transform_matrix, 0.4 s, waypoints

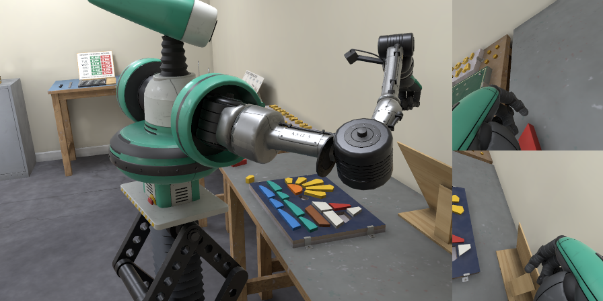R 476 -261 1219, 1 0 -100, 87 49 1, 27, tips 15 18 125, 15 76 126, 7 44 74, -10 40 66, -21 39 60. L 492 542 920, 2 -1 -100, -100 -3 -2, 44, tips 15 -6 124, 15 -88 125, 6 -43 74, -10 -41 66, -21 -39 60. Base. Camera -396 -1000 1522, 45 84 -32, 87 -49 -5
right matrix: -0.495 0.869 0.010 0.476 0.869 0.495 -0.001 -0.261 -0.005 0.008 -1.000 1.219; gripper: 0.027; thumb: 0.015 0.018 0.125; index: 0.015 0.076 0.126; middle: 0.007 0.044 0.074; ring: -0.010 0.040 0.066; little: -0.021 0.039 0.060
left matrix: 0.031 -0.999 0.017 0.492 -0.999 -0.031 -0.014 0.542 0.015 -0.017 -1.000 0.920; gripper: 0.044; thumb: 0.015 -0.006 0.124; index: 0.015 -0.088 0.125; middle: 0.006 -0.043 0.074; ring: -0.010 -0.041 0.066; little: -0.021 -0.039 0.060
base: 0.000 0.000 0.000

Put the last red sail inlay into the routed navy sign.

right matrix: -0.495 0.869 0.009 0.476 0.869 0.495 0.000 -0.262 -0.005 0.008 -1.000 1.219; little: -0.021 0.040 0.060
left matrix: 0.232 -0.973 0.017 0.499 -0.973 -0.232 -0.002 0.584 0.006 -0.016 -1.000 0.894; ring: -0.010 -0.041 0.065; little: -0.022 -0.039 0.059
